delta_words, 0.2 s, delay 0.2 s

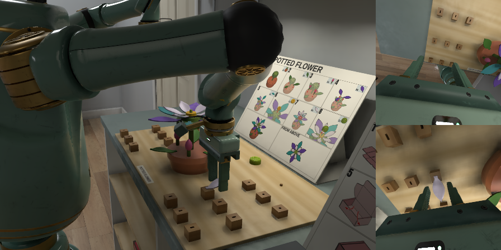R 67 387 733, 1 100 1, -37 0 93, 42. L -117 204 1140, 1 100 1, 38 1 -93, 70. Base. Camera 434, 0 32 95, 100 1 0

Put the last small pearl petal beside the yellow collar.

R right 0 close 25 L right 0 B500500500
